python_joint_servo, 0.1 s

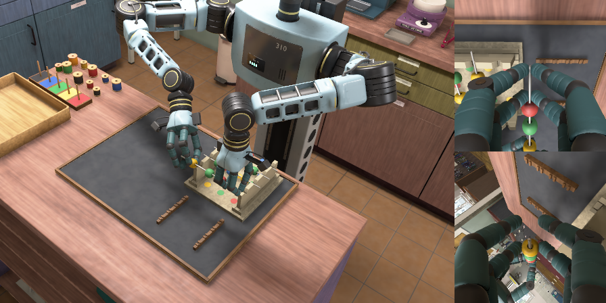R joints 94 41 -101 117 -133 36 84, 521 24 132, 55 62 -56, -71 0 -70, 17, tips 19 -17 131, 19 16 131, -19 17 131, -19 -17 131. L joints 124 31 -124 89 -63 79 46, 516 173 143, 0 5 -100, 100 0 0, 0, tips 19 7 131, 19 -8 131, -19 -8 131, -19 7 131. Torso joints 687. Base. Camera 1174 576 949, -62 -41 -67, -61 79 8
right.servo_j([1.633, 0.723, -1.762, 2.048, -2.324, 0.621, 1.466])
right.gripper.move(0.017)
right.move_thumb(0.019, -0.017, 0.131)
right.move_index(0.019, 0.016, 0.131)
right.move_middle(-0.019, 0.017, 0.131)
right.move_ring(-0.019, -0.017, 0.131)
left.servo_j([2.157, 0.544, -2.168, 1.546, -1.095, 1.384, 0.798])
left.gripper.move(0.000)
left.move_thumb(0.019, 0.007, 0.131)
left.move_index(0.019, -0.008, 0.131)
left.move_middle(-0.019, -0.008, 0.131)
left.move_ring(-0.019, 0.007, 0.131)
torso.move(0.687)
base.move(0.000, 0.000, 0.000)

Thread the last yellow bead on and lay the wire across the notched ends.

right.servo_j([1.642, 0.680, -1.761, 2.033, -2.336, 0.638, 1.501])
right.move_thumb(0.019, -0.016, 0.132)
right.move_index(0.019, 0.017, 0.131)
right.move_middle(-0.019, 0.009, 0.128)
right.move_ring(-0.019, -0.008, 0.128)
left.servo_j([2.162, 0.545, -2.165, 1.544, -1.090, 1.390, 0.797])
left.move_thumb(0.019, 0.003, 0.130)
left.move_index(0.019, -0.002, 0.129)
left.move_middle(-0.019, -0.002, 0.128)
left.move_ring(-0.019, 0.002, 0.129)
torso.move(0.684)
